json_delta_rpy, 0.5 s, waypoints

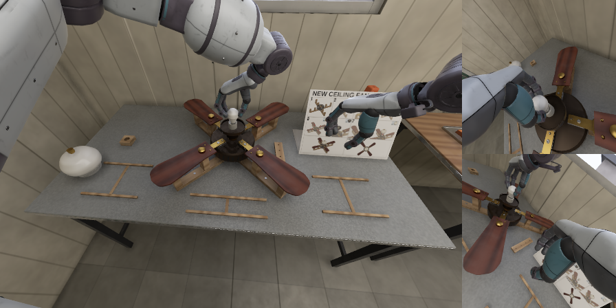R 646 -261 275, 1 0 -100, 85 52 1, 43, tips 21 26 153, 34 90 154, 9 90 155. L 773 94 239, 0 1 -100, -2 -100 -1, 35, tips 20 -32 152, 34 -88 154, 8 -88 154. Base. Camera 216 13 621, 66 11 -75, 16 -99 0

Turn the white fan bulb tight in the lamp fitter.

{"right": {"position": {"x": 0.5, "y": 0.1, "z": -0.2}, "rotation": {"roll": -0.1, "pitch": 0.0, "yaw": 0.0}, "thumb": {"thumb_x": 0.0, "thumb_y": -0.5, "thumb_z": 0.3}, "index": {"index_x": 0.0, "index_y": 0.3, "index_z": -0.1}, "middle": {"middle_x": 0.2, "middle_y": 0.3, "middle_z": 0.1}}, "left": {"position": {"x": -1.4, "y": 2.7, "z": -1.3}, "rotation": {"roll": -0.4, "pitch": 0.0, "yaw": -62.4}, "grip": 0.17, "thumb": {"thumb_x": 3.4, "thumb_y": -26.5, "thumb_z": -8.2}, "index": {"index_x": -1.9, "index_y": 16.6, "index_z": -4.0}, "middle": {"middle_x": -0.2, "middle_y": 15.0, "middle_z": -5.0}}, "base": {"forward": 0.0, "left": -0.1, "turn_left": 0.0}}
